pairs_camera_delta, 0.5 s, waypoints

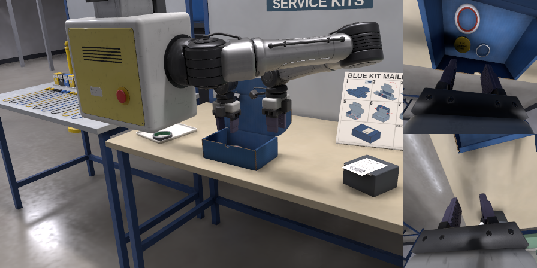R 249 -26 1332, 7 94 34, 64 -30 71, 39. L 99 -24 1518, 7 94 34, 78 16 -61, 51. Base. Camera 1416, -7 -94 -33

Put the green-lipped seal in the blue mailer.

R: position x=-1 y=+0 z=+0 | L: position x=-99 y=-25 z=+97 rotation rx=-0.2 ry=+0.0 rz=+0.1 grip=-15 | base forward=+0 left=+0 turn_left=+0.0
